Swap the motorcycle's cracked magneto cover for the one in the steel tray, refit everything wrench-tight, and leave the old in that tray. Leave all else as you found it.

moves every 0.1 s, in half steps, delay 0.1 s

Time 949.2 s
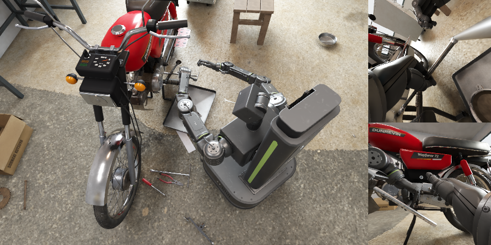C562 R505819521412534467453429552000t554581567i520571591m504572594r489566590l473558577e602804472 L476827515472595512482507402000t508461602i517471599m506462552r492464547l482465543e483775413

Rt494505496i502533491m500544492r497544496l495536500
Ri502520489m500529488r497534489l494536491
Ri501508493m500513490r499518489l497520491
Rt499500501i501502498m500503497
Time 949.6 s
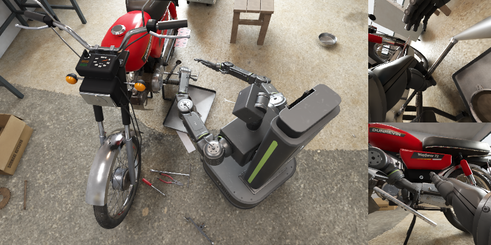C562 R505819521412534467453429552017t548586563i522613588m504619595r486608593l469587582e602804472 L476827515472595512482507402000t508461602i517471599m506462552r492464547l482465543e483775413

Rt500496506i501494505m500478513r500495504l500499501 Lt503501501i500495503
Rt497490511i502489510m500434511r502455517l502483511 Lt504501501
Rt490485514i502479515m501413478r505419497l509446507
Rt482483511i501484511m501435449r506424462l513434480 Lt504500500i501495502
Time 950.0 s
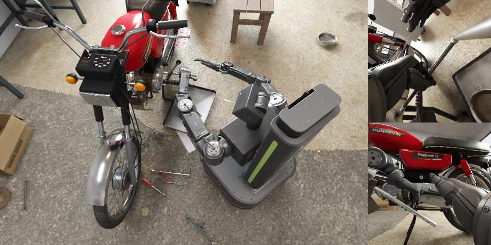C562 R505819521412534467453429552016t546585566i523614587m504613600r486615589l467598576e602804472 L476827515472595512482507402000t508461602i516471599m506462552r492464547l482465543e483775413

Rm501473453r503457451l510452461
Rt491495502i500494503r501490467
Rt498497501i500495502m500500494l503499486 Lt503500501
Rt500498501r500501495l502501495 Lt502501501i502496503
